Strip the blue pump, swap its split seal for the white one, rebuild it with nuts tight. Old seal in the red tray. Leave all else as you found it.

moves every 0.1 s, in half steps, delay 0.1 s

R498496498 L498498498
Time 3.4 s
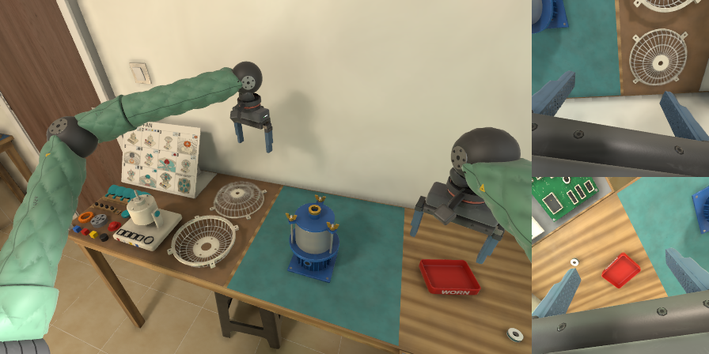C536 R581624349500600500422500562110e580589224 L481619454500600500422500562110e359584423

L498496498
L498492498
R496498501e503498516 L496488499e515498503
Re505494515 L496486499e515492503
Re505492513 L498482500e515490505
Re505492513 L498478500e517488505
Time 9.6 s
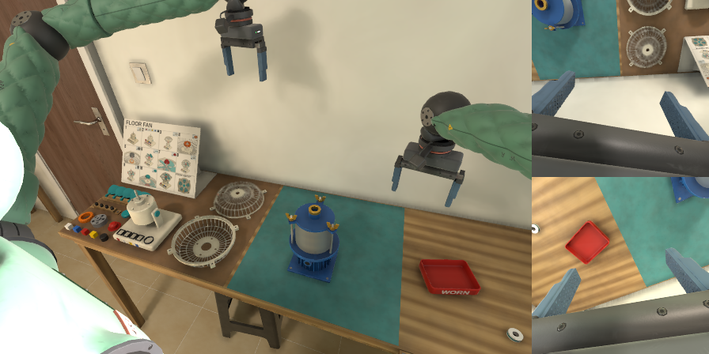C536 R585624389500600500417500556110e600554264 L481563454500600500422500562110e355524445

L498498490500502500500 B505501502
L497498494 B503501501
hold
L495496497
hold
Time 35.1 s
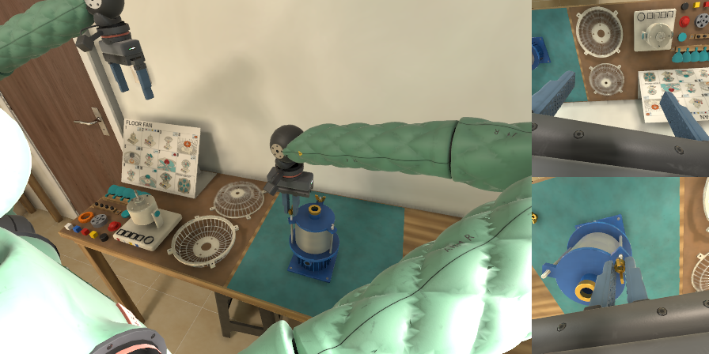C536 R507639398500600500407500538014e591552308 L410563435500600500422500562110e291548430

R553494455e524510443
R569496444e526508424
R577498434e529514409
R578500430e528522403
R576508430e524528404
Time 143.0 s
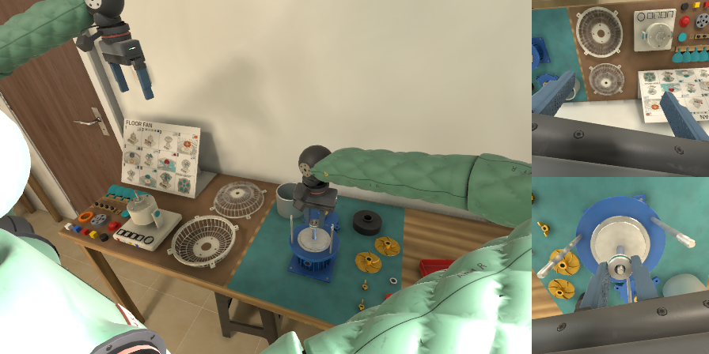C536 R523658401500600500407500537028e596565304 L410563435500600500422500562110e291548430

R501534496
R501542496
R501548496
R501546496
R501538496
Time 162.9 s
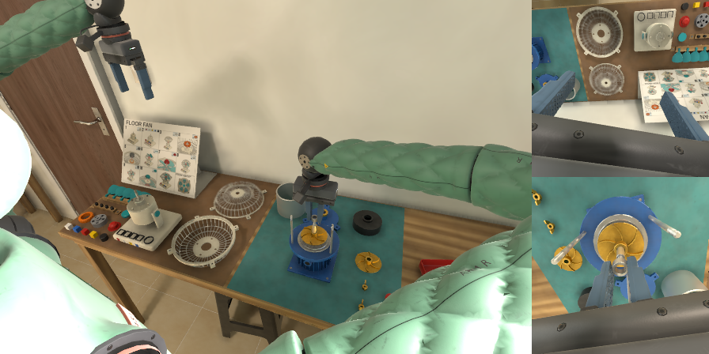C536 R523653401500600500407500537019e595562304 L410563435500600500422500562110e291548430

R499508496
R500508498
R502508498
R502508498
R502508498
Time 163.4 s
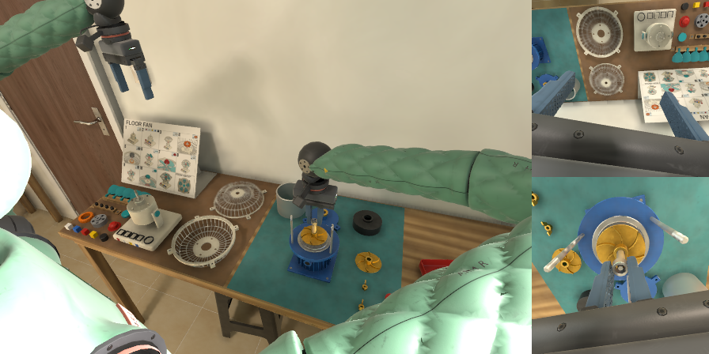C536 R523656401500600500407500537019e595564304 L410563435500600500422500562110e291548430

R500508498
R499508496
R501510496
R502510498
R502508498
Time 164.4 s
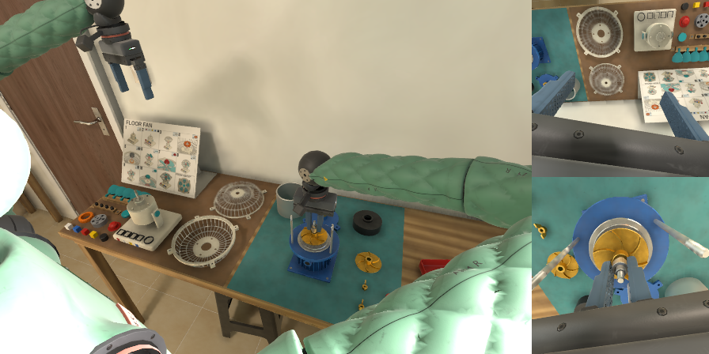C536 R523662401500600500407500537019e595566306 L410563435500600500422500562110e291548430

R502508498
R500506498
R499504496
hold
R501500496
hold
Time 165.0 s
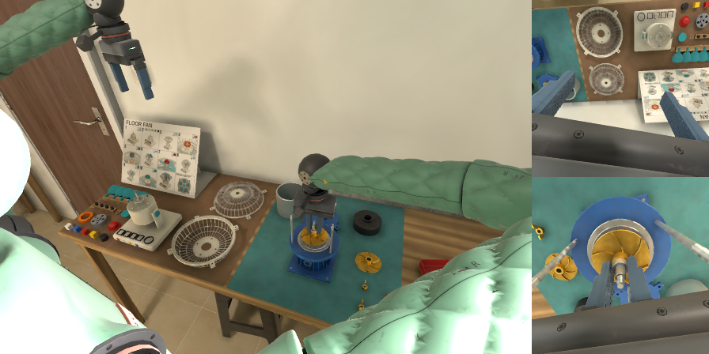C536 R523664401500600500407500537019e595567306 L410563435500600500422500562110e291548430

R502500498500500500511
hold
R500498498
hold
hold
R501490496
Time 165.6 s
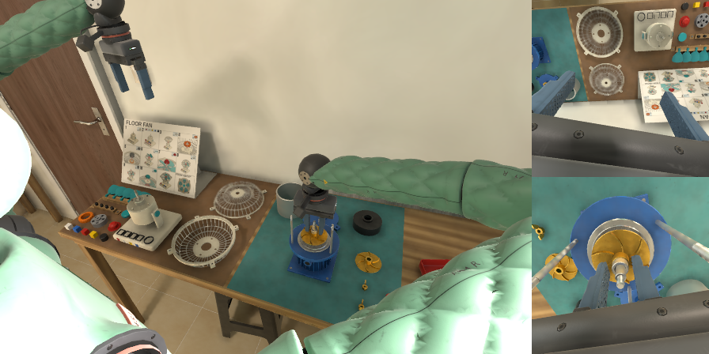C536 R523664401500600500407500537030e595567306 L410563435500600500422500562110e291548430

R501480496
R502460498
R502440500e497476496
R511424506e497468493
R525422516500500500518e497472493
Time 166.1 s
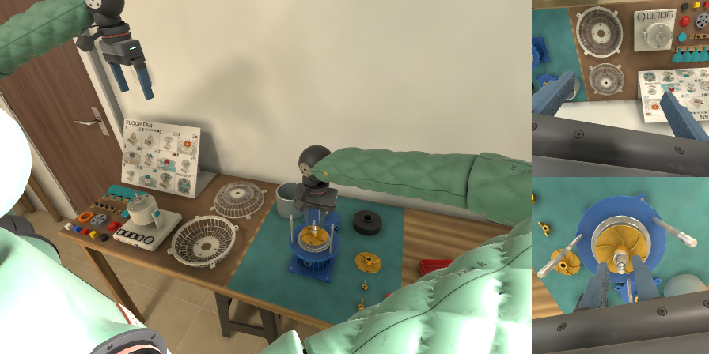C536 R523654401500600500407500537030e595561303 L410563435500600500422500562110e291548430

R548434529e497478494
R569460542
R581482550
R586500555
R585516553e497522525
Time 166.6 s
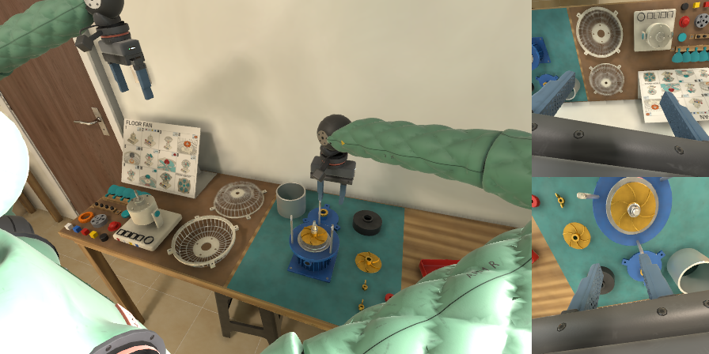C536 R540642413500600499407500537048e595560302 L410563435500600500422500562110e291548430

R583528551e495524529
R576540549e494530534
R572552545
R571560543
R567564542
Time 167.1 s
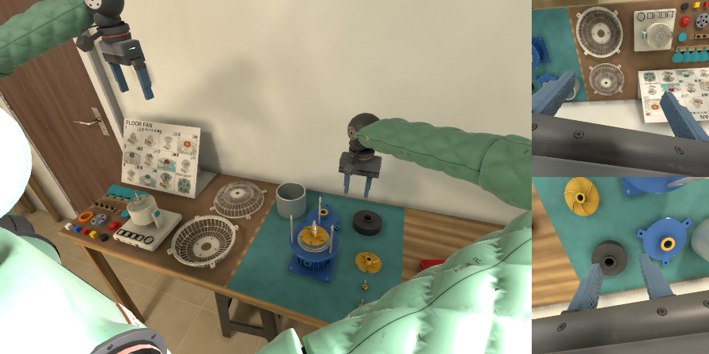C536 R561653427500600499407500537048e594568309 L410563435500600500422500562110e290548430

R560570535
R546574526e488548543
R530570517e488540535
R514560508
R504542501
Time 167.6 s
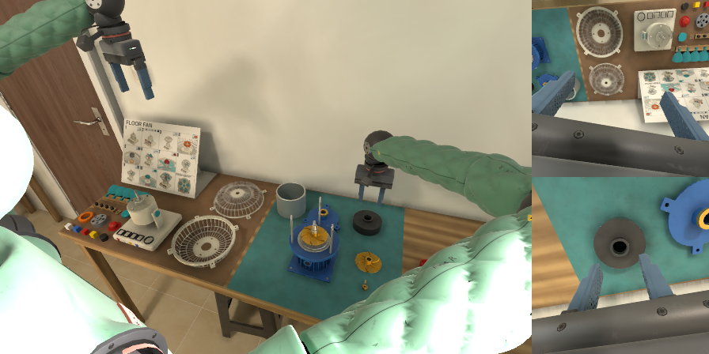C536 R574673435500600499407500537048e593578316 L410563435500600500422500562110e290548430

R502526498502500500500
R499512496
R499504496
hold
hold
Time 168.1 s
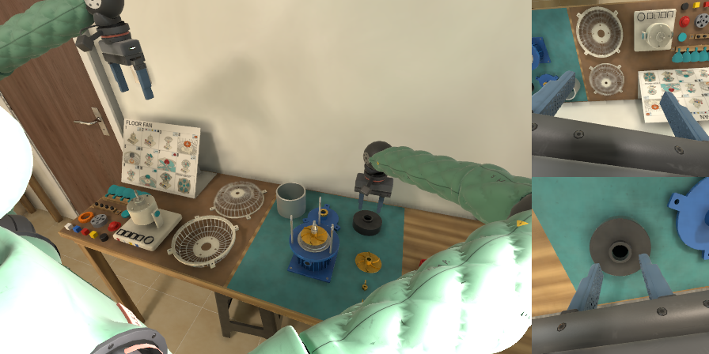C536 R574679435500600500407500537048e593581316 L410563435500600500422500562110e290548430

hold
R502506498
R502516498
R499530496
R500540498
R500538498
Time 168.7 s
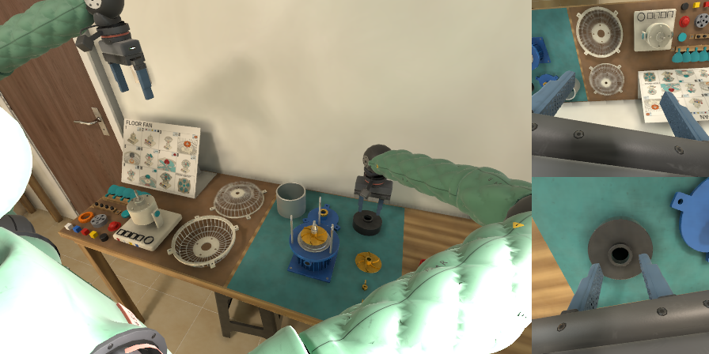C536 R574684435500600500407500537048e592585318 L410563435500600500422500562110e290548430

R500526498
R499514496
R502504498
R502498498
hold
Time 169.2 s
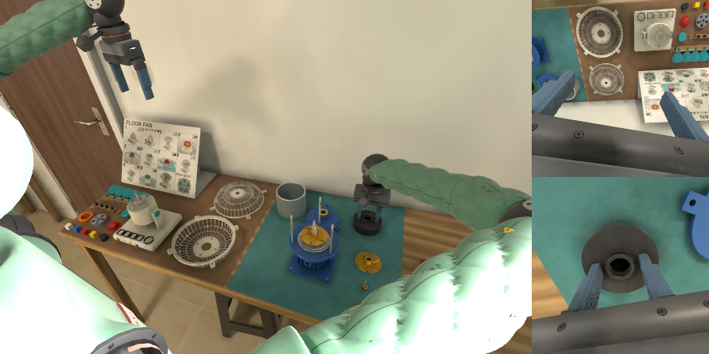C536 R574690436500600500407500537048e592587318 L410563435500600500422500562110e290548430

R500498498500500500476
hold
hold
hold
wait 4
R499486496
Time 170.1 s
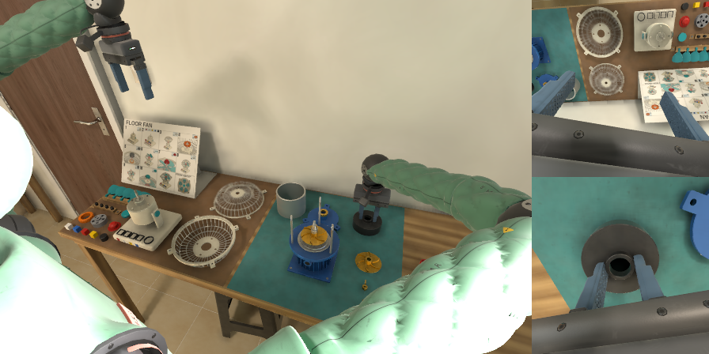C536 R574690436500600500407500537035e592587319 L410563435500600500422500562110e290548430

R499470496
R497446494e497478505
R492428491
R479412484
R467404476
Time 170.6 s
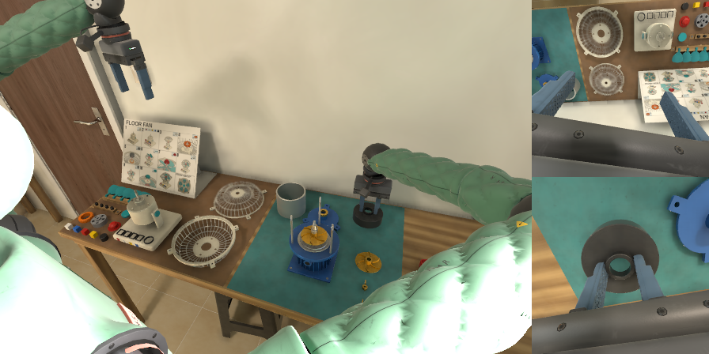C536 R572675434500600500407500537035e593579315 L410563435500600500422500562110e290548430

R459404469e501454485
R453408466
R451406467
R453410466
R451412465e497460486
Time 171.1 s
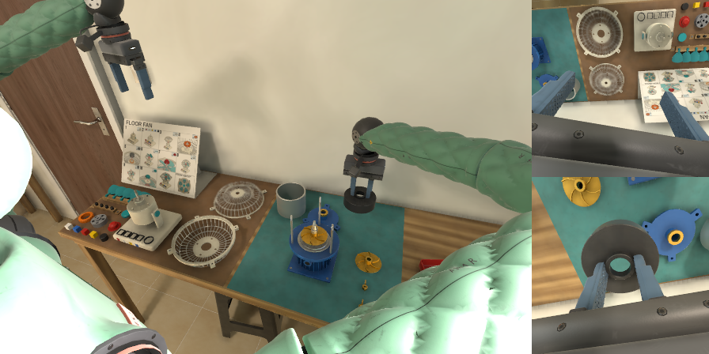C536 R559650426500600500407500537035e595565307 L410563435500600500422500562110e290548430

R446414461e495456487
R436426455
R425442449
R418462442
R417480440e497484496
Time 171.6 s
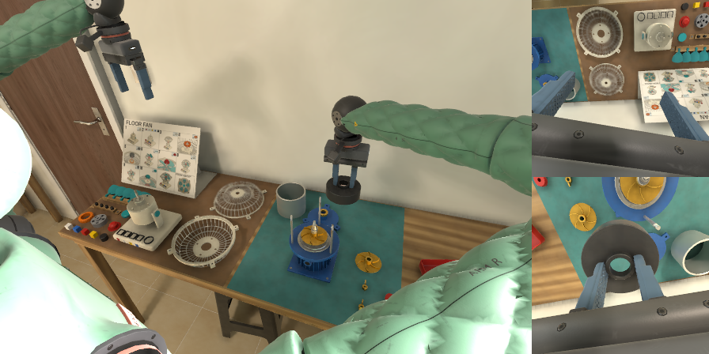C536 R540632413501600500407500537035e595555300 L410563435500600500422500562110e291548430

R420492444e495488505
R427498451e496494509
R444510462e496502513
R462522473
R481538483
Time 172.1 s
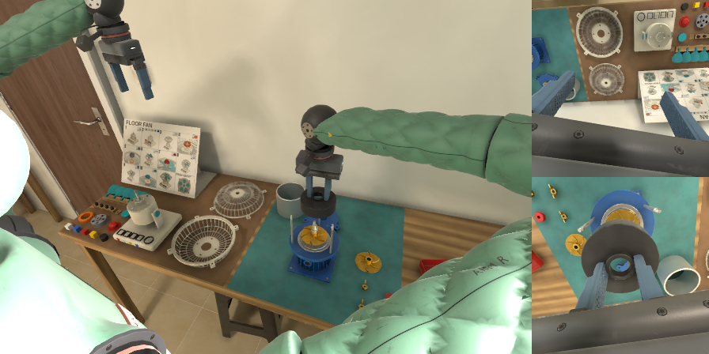C536 R523634402500600500407500537035e594553300 L410563435500600500422500562110e291548430

R497546493
R502538498
R500522498
R499508496
hold
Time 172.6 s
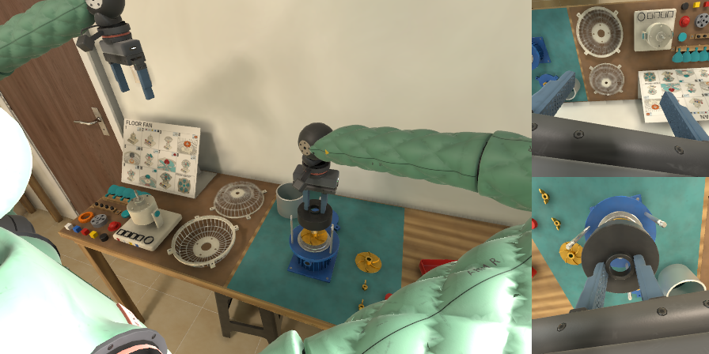C536 R523643401500600500407500537035e595557302 L410563435500600500422500562110e291548430

hold
hold
R502506498
R500518498
R500534498e497518519
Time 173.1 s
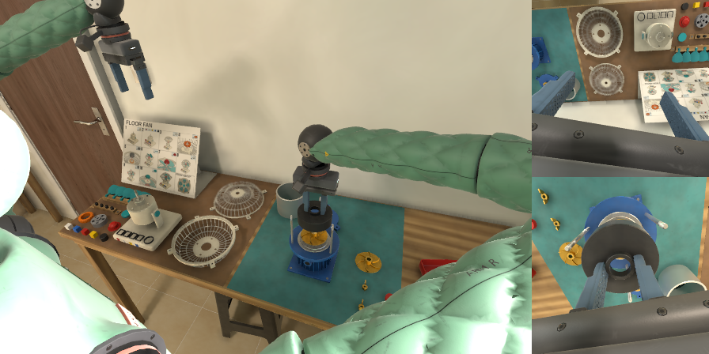C536 R523645401500600500407500537035e595559302 L410563435500600500422500562110e291548430

R500546498e498522521
R500546498e499526518
R501542496e501530516
R501540496e499524516
R502536498e499524516
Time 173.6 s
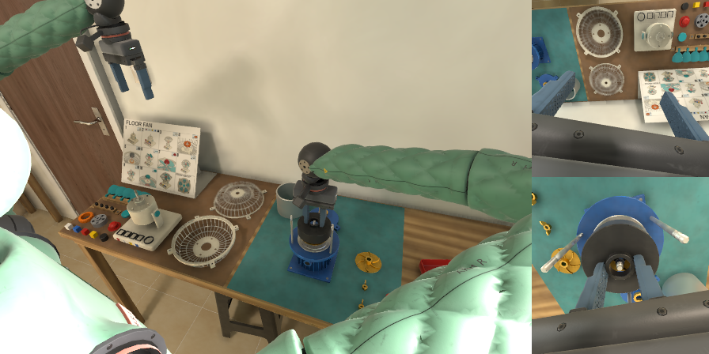C536 R523658401500600500407500537035e595564305 L410563435500600500422500562110e291548430

R501528496e499522515
R502518498
R500512498
R500506498
R500502498
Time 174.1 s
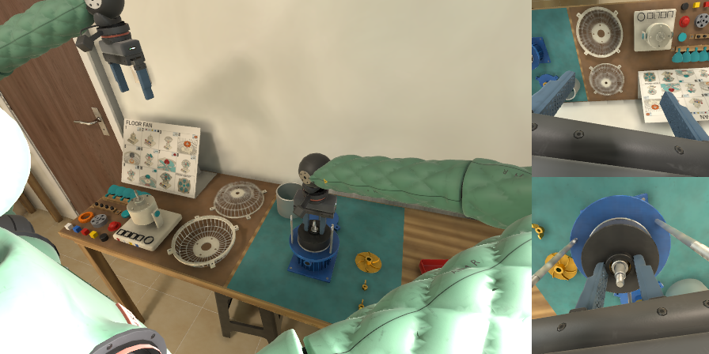C536 R523664401500600500407500537035e595567306 L410563435500600500422500562110e291548430

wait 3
R501498496500500500511
hold
hold
R500494498
R500484498
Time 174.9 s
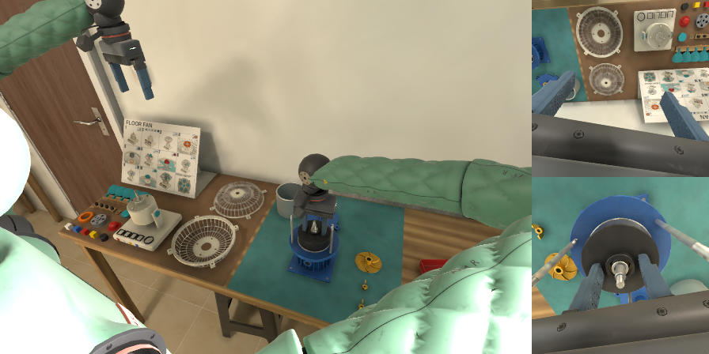C536 R523664401500600500407500537046e595567306 L410563435500600500422500562110e291548430

R500472498
R502450498
R507430495
R525420493e501468475
R547422491500500500488e505470462
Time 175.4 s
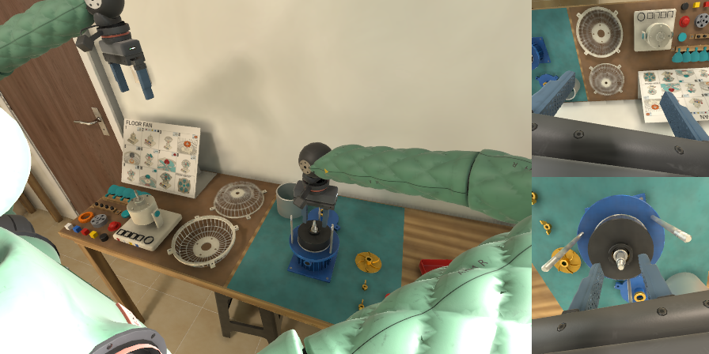C536 R524652401500600500407500537046e596560301 L410563435500600500422500562110e291548430

R575446488e513486449
R593476484e517508448
R603500484e519520448
R603522484e516526456
R589548487e513532471
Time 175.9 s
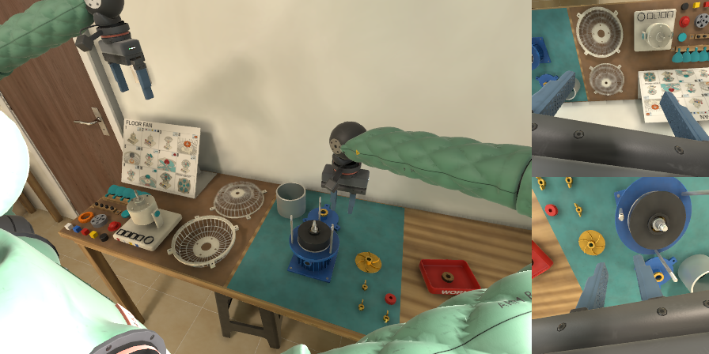C536 R547644398500600500407500537034e600561285 L410563435500600500422500562110e291548430

R569570489
R551588490
R539594493
R529596494e503544518
R521592494e502540520
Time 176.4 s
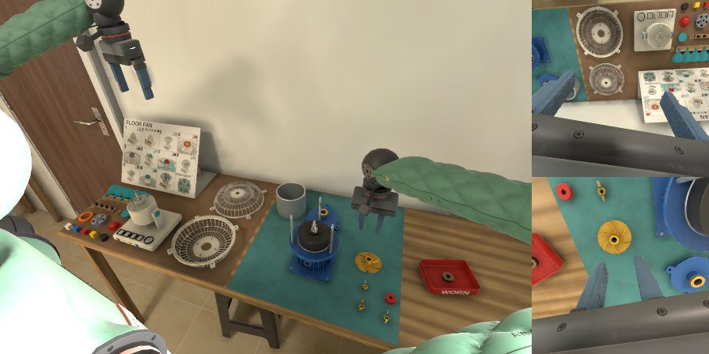C536 R563666396500600499407500537034e602573283 L410563435500600500422500562110e290548430

R511576496502500500500e500540522
R506560497e498532523
R500538498
R500520498
R500508498
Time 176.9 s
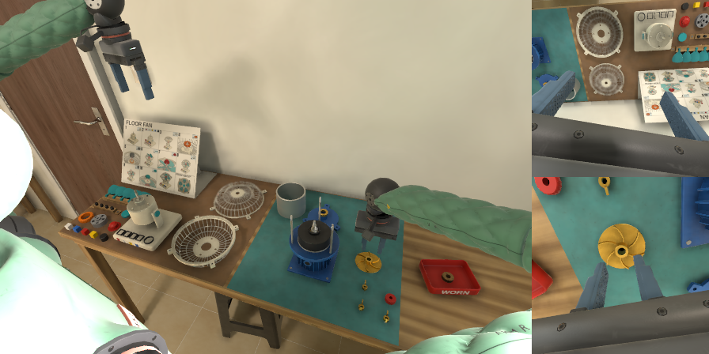C536 R565684396500600500407500537034e603579285 L410563435500600500422500562110e291548430

hold
hold
hold
R500506498
R500516498
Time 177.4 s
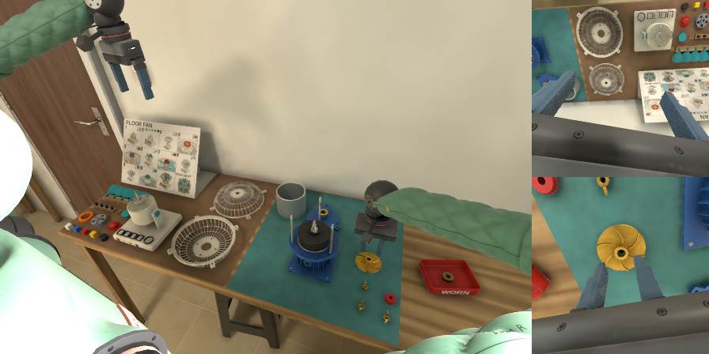C536 R565685396500600500407500537034e603580285 L410563435500600500422500562110e291548430

R500530500
R500540500
R500536498
R499526496
R499514496
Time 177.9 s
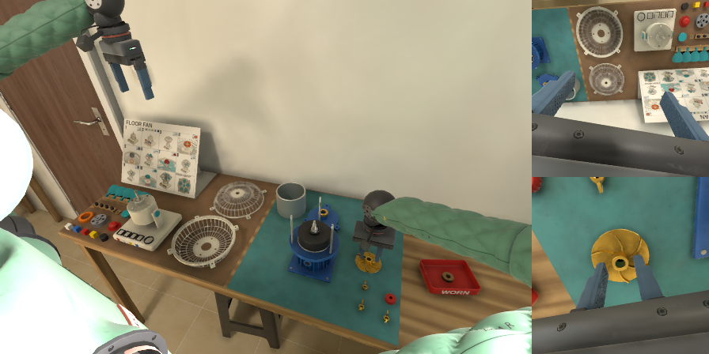C536 R565694396500600500407500537034e602584288 L410563435500600500422500562110e291548430

R499506496
R500500498
R500498498500500500476
hold
R502498498
hold
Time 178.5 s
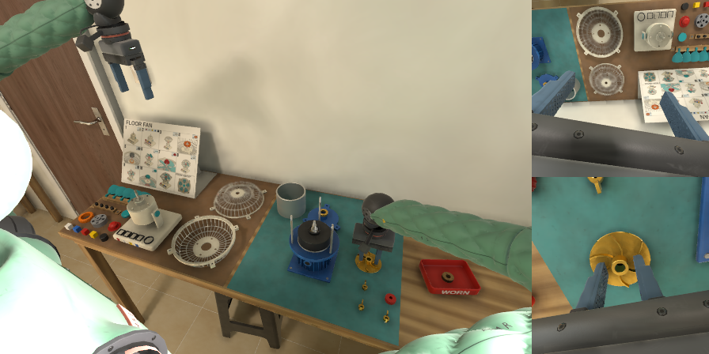C536 R565696396500600500407500537024e602585288 L410563435500600500422500562110e291548430

hold
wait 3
R500488498
R500474498
R500452498e498476502
R495432497
